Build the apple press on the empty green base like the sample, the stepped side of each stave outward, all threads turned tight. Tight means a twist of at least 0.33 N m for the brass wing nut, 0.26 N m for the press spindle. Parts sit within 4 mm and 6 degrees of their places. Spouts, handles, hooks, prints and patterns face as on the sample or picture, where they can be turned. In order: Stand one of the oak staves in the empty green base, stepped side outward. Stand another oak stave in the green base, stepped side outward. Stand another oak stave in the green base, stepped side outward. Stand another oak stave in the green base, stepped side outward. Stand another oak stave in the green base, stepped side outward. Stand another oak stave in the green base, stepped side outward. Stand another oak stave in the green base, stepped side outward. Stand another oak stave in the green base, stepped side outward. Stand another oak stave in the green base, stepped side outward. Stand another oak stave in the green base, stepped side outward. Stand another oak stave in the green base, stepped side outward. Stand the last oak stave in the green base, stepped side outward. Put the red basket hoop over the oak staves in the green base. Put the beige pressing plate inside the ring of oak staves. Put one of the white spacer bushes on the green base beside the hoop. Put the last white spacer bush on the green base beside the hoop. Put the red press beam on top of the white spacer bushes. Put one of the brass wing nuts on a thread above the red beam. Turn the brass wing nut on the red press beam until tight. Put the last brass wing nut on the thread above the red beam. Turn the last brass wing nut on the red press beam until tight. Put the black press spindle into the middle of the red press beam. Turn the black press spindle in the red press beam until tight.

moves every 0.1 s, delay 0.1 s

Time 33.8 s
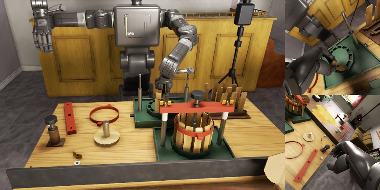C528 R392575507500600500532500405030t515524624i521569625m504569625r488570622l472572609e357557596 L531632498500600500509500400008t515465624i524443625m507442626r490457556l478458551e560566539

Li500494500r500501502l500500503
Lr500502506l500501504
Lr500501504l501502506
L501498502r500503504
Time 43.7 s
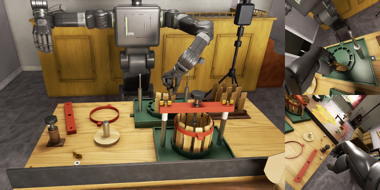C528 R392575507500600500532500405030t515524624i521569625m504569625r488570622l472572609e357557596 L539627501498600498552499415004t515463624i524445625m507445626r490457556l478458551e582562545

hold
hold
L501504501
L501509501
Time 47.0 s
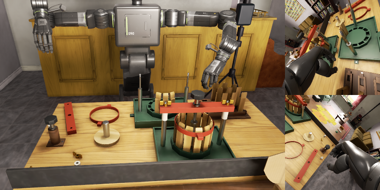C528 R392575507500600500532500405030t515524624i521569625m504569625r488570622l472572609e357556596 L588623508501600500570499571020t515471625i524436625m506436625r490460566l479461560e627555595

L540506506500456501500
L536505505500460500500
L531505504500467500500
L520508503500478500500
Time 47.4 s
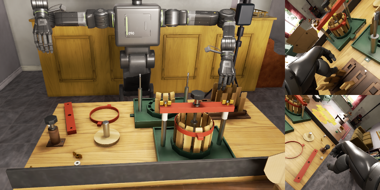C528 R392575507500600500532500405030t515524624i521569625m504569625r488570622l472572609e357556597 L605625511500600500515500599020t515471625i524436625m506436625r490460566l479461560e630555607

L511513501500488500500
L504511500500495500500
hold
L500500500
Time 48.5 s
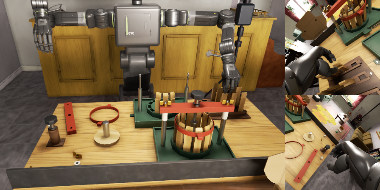C528 R392575507500600500532500405030t515524624i521569625m504569625r488570622l472572609e357556597 L611630511500600500493500600020t515471625i524436625m506436625r490460566l479461560e630556607

hold
L500509500
L500517500
L500520500
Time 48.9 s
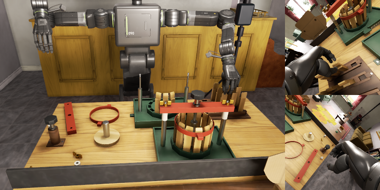C528 R392575507500600500532500405030t515524624i521569625m504569625r488570622l472572609e357556597 L611633511500600500493500600020t515471625i524436625m506436625r490460566l479461560e630556607

L500515500t500496500i500503500m500502500
L500508500t500494500i500505500m500504500
Lm500504500
Lt500495500i499505500m500504500
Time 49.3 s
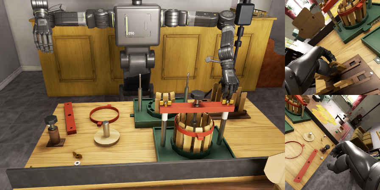C528 R392575507500600500532500405030t515524624i521569625m504569625r488570622l472572609e357556597 L611638511500600500493500600013t515467625i524439625m506438625r490460566l479461560e629558605

Lt500495500i499505500m500504500
Lt500495500i500505500m500504500
L500500500t500500499i500501499m500505500
Lt501495498i500502499m500501499
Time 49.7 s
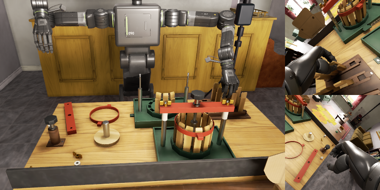C528 R392575507500600500532500405030t515524624i521569625m504569625r488570622l472572609e357556597 L611638511500600500493500600006t515464625i524443626m506442626r490460566l479461560e629558605

Lt501488496i499504498m500502498r500500498l500500498
Lt502483494i498507498m500504497r500500497l501500497
L500498500
L500492500t501486495i498508497m500506497r500500497l501499497
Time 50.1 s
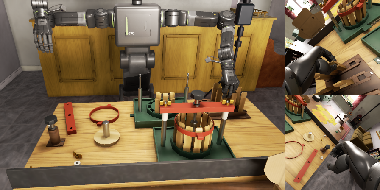C528 R392575507500600500532500405030t515524624i521569625m504569625r488570622l472572609e357556597 L611638511500600500493500600004t515461624i524443626m506442625r490460564l479461557e629558605

L499485500r500500497
L496479497500504499500r500500497l500500498
L490476494500510500500r500500497l500500498
Re500501500 L479480487500519500500e498491488
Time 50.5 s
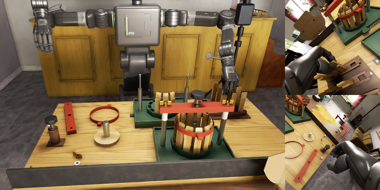C528 R392575507500600500532500405030t515524624i521569625m504569625r488570622l472572609e357556597 L610632511500600500497500600004t515462624i523443625m507442625r490460560l479460555e629557606

L470487482501528500500r500499497l500499498
L463491476500535500500
L460493475500539500500e490503462
L455492476500543500500t502486495r499499499l500499499e484508460
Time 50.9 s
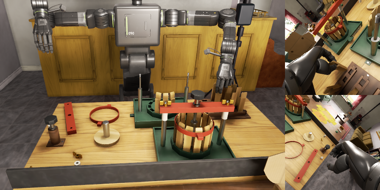C528 R392575507500600500532500405030t515524624i521569625m504569625r488570622l472572609e357556596 L597627503500600500537500593004t515462624i523443625m507442625r491459557l479459552e628554598

L451491481500545500500e481509455
L448490488499547501500
L449491498500547501500r500499499
L448491508500548501500
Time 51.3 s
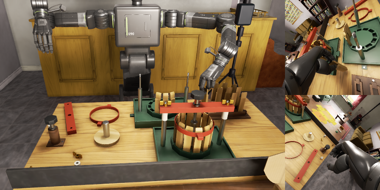C528 R392575507500600500532500405030t515524624i521569625m504569625r488570622l472572609e357557596 L577623496500600500586500552004t515462624i523443625m507442625r490458557l478459551e620557580

L448491517500547500500e476500467
L451491521499545500500
L455491522500542500500
L463495518500534500500
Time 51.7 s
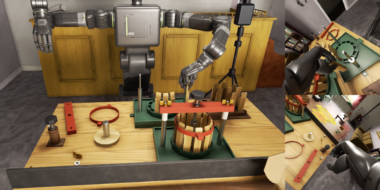C528 R392575507500600500532500405030t515524624i521569625m504569625r488570622l472572609e357557596 L556620502500600500599500488004t515462624i523443625m507442625r490458556l478459551e611558566

L473499514500525500500
L485505508500515501500
L493512505501507501500e492504493
L499512503501502500500
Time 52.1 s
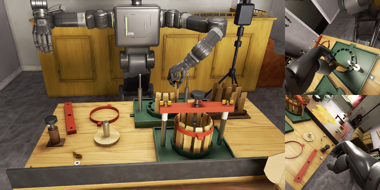C528 R392575507500600500532500405030t515524624i521569625m504569625r488570622l472572609e357557596 L545621507499600500590500457004t515462624i523443625m507442625r490457556l478459551e603560559

hold
L501500501499500500500
L500499501
hold
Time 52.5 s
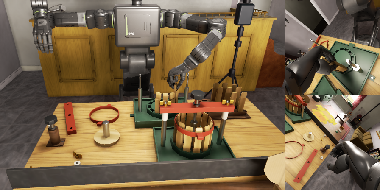C528 R392575507500600500532500405030t515524624i521569625m504569625r488570622l472572609e357556596 L545623507500600500590500456004t515462624i523443625m507442625r490457556l478459551e602561558

hold
hold
L502499501
hold
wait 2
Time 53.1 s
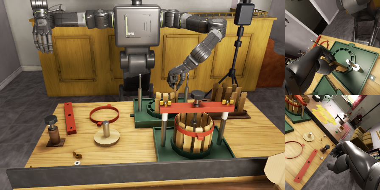C528 R392575507500600500532500405030t515524624i521569625m504569625r488570622l472572609e357556596 L545623507500600500590500456004t515462624i523443625m507442625r490458556l478459551e602561558

L502500502502497501500
L503501502503495501500t503487495m499507497
L503503501502496501500
L501505501
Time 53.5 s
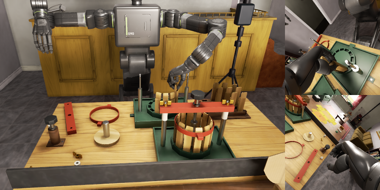C528 R392575507500600500532500405030t515524624i521569625m504569625r488570622l472572609e357556596 L545624507499600503592502460004t515462624i523443625m506443625r490458556l478459551e603561558

L501506501
L501506501
L501505501
L501505501
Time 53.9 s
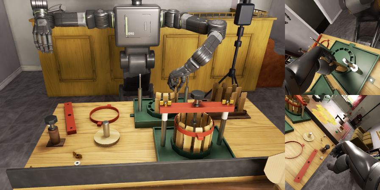C528 R392575507500600500532500405030t515524624i521569625m504569625r488570622l472572609e357556596 L545626507498600503592503461004t515462624i523444625m506443624r490458556l478459551e603563558

hold
hold
hold
L501504502
L501509502
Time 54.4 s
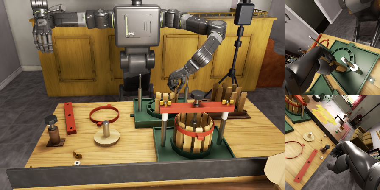C528 R392575507500600500532500405030t515524624i521569625m504569625r488570622l472572609e357556596 L545628507498600503592503461004t515462624i523444625m506443624r490458556l478459551e603563558

L501511501
L500508500t501490497i499506498m500504498
L500504501t500497499i500502499m500501499
Lt500501500i500499500m500499500
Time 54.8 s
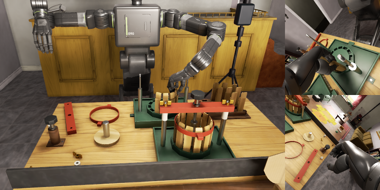C528 R392575507500600500532500405030t515524624i521569625m504569625r488570622l472572609e357556596 L545632507498600503592503461004t515462624i523444625m506443624r490458556l478459551e602566558

Lt500501500i500499500m500499500
L501499501t500501500i500498500m500498500
Lt500502500i500498500m500498500
Lt500506500i500495500m500495500r500501501l500501501
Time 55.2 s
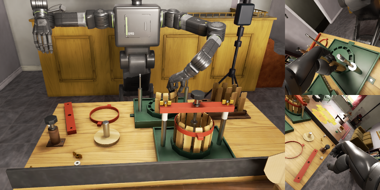C528 R392575507500600500532500405030t515524624i521569625m504569625r488570622l472572609e357556596 L545632507498600503592503461008t515464624i523441625m506441625r490458556l478459551e602566558

Li500495500r500503503l500501504
Lr500502506l500501503
Ll501502503
L501498501r500500503l501502503
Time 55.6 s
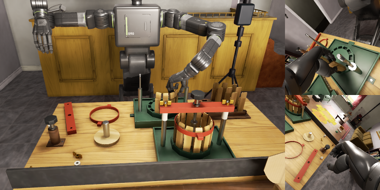C528 R392575507500600500532500405030t515524624i521569625m504569625r488570622l472572609e357556596 L545632507498600503592503461018t515470624i523436625m506436625r490460561l478460555e602566558

L501490501m500500501r500500502l501501503
L502480501500499500500r500500502e503488501
L504471500500497500500r500500502l500500502e506483504
L509467500500494500500r500500502
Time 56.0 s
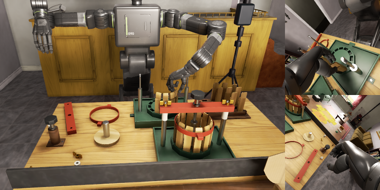C528 R392575507500600500532500405030t515524624i521569625m504569625r488570622l472572609e357556596 L545627507498600503592503462019t515470624i523436625m506436626r490460564l479461558e603564558

L519472498500486500500r500500502
L530482496500478500500l500499501
L543494494499468500500
L552503493499460499500e531496538
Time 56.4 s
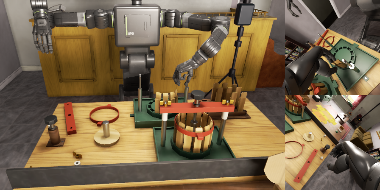C528 R392575507500600500532500405030t515524624i521569625m504569625r488570622l472572609e357556596 L554617505498600503599502485019t515470624i524436625m506436626r490460566l478461559e609559564

L557507495499455499500e530495542
L557507498499454500500e528497547
L554506506499454500500e526496551
L551508516500454499500e523496553
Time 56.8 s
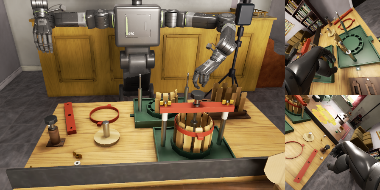C528 R392575507500600500532500405030t515524624i521569625m504569625r488570622l472572609e357556596 L577620504498600500588501547019t515470624i523436625m506436626r490460566l478461560e621557582

L548507526500454499500
L544507533500454499500
L541507538500454500500
L537506537500458500500
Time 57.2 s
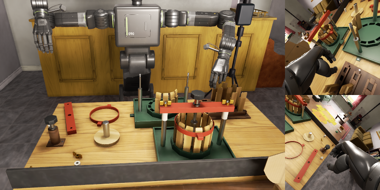C528 R392575507500600500532500405030t515524624i521569625m504569625r488570622l472572609e357557596 L597624515499600500541500591019t515470624i523436625m506436626r490460566l478461560e629557605

L531506530500465499500
L524506522501473499500
L515510513501484500500
L508513506501492500500
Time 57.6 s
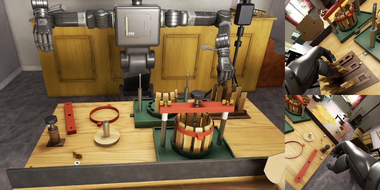C528 R392575508500600500532500405030t515524624i521569625m504569625r488570622l472572609e357557596 L609626527500600500496500600019t515470624i523436625m506436626r490460566l478461560e631559623

L503510501
hold
hold
hold
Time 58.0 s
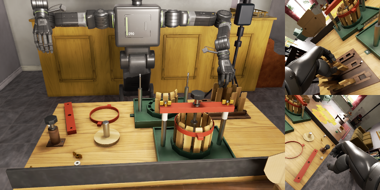C528 R392575507500600500532500405030t515524624i521569625m504569625r488570622l472572609e357557596 L610630528500600500492500600019t515470624i523436625m506436626r490460566l478461560e631559624

hold
hold
L499500499
hold
L499500499
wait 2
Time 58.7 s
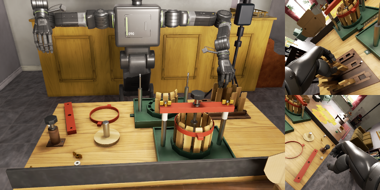C528 R392575507500600500532500405030t515524624i521569625m504569625r488570622l472572609e357557596 L609630527500600500492500600019t515470624i523436625m506436626r490460566l478461560e631559623

hold
L501509499
L501518499
L500520499
L500515499t500497500i500503500m500504500
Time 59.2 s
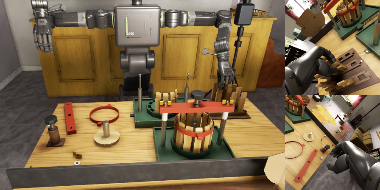C528 R392575508500600500532500405030t515524624i521569625m504569625r488570622l472572609e357557596 L610634527500600500493500600019t515470624i523436625m506436626r490460566l478461560e631559622

L500509500t500495500i500505500m500506500
Li500505500m500506500
Lt500496500i500505500m500506500
Lt500496500i500505500m500506500
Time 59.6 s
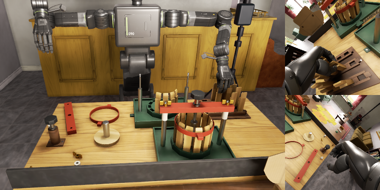C528 R392575507500600500532500405030t515524624i521569625m504569625r488570622l472572609e357557596 L610638527500600500493500600010t515466624i524440625m506441626r490460566l478461560e631559620

Lt500496500i500505500m500506499
L500499499t500501500i500506500m500501499
Lt501494498i499502499m500504498
Lt501487496i499503498m499506497r500500497l501500498
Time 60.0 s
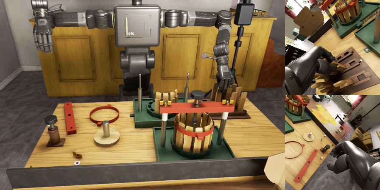C528 R392575507500600500532500405030t515524624i521569625m504569625r488570622l472572609e357557596 L610638527500600500492500600006t515466625i524445626m507445626r490460566l478461560e631559620

Lt502482494i499504497m499507497
L500498500i499506497r500500497l501500497
L500493500i498507497m500508496r500500497
L499486500500501500500t501485495r500500497l500500498
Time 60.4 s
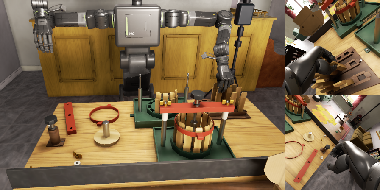C528 R392575507500600500532500405030t515524624i521569625m504569625r488570622l472572609e357557596 L610638527500600500492500600004t515464624i524444625m506446626r490460563l479461557e631559620

L495479504500503500500r500500497l500500498
L489475509500507500500
L477477517500514500500i499507498r500499497l500499498
L466483525500520500500
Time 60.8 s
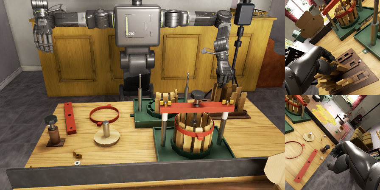C528 R392575507500600500532500405030t515524624i521569625m504569625r488570622l472572609e357557596 L608630529500600500497500600004t515464624i523444625m507446625r490460560l479460555e630559624

L458487532500525500500r500499498l500499498e496503525
L452487536500529500500e496505524
L449486533500531501500r500499499l500499498
L447486527500533501500
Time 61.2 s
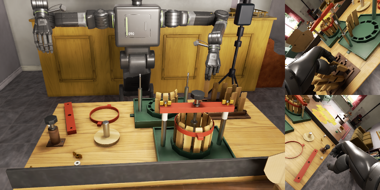C528 R392575508500600500532500405030t515524624i521569625m504569625r488570622l472572609e357557596 L591624541501600499531500595004t515464624i523445625m507446625r490459558l478459552e629560634

L448486511501535501500
L450485493501536501500r499499499
L455485472501535501500
L460486456500534501500
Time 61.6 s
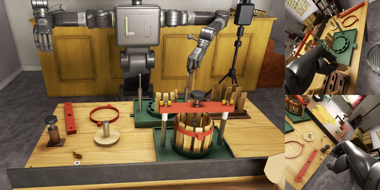C528 R392575508500600500532500405030t515524624i521569625m504569625r488570622l472572609e357557596 L570618547500600499572500570004t515464624i523445625m507446625r490458557l478458551e630559626

L464486448500531500500
L466488449500529500500e478487420
L471492456500525501500
L477499464500521501500
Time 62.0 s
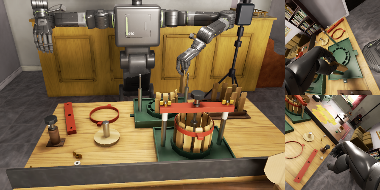C528 R392575507500600500532500405030t515524624i521569625m504569625r488570622l472572609e357557596 L554613527500600500595500531004t515464624i523445625m507446625r490458556l478458551e626554592

L484512476499515501500
L491524486499509500500
L497527495
L500522499
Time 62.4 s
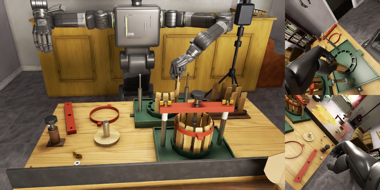C528 R392575507500600500532500405030t515524624i521569625m504569625r488570622l472572609e357557596 L547617516499600501600501508004t515464624i523445625m507446625r490458556l478458551e617555575

L501512501
hold
hold
hold
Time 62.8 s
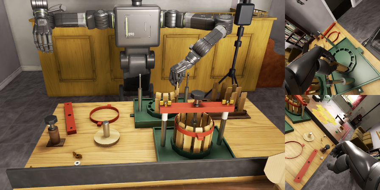C528 R392575507500600500532500405030t515524624i521569625m504569625r488570622l472572609e357557596 L546623515499600500600501507004t515464624i523445625m507446625r490458556l478458551e617558574

hold
Lm498507497r500499499
L502499501
hold
hold
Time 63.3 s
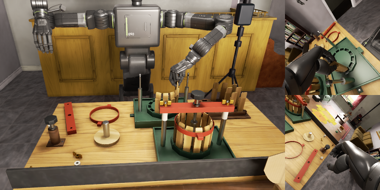C528 R392575507500600500532500405030t515524624i521569625m504569625r488570622l472572609e357557596 L547623516499600500600501508004t515464624i523445626m506446626r490457556l478458551e617558574

hold
L500501502500505501500e498498497
L500503503500508501500
L500504502499506501500
L500506501
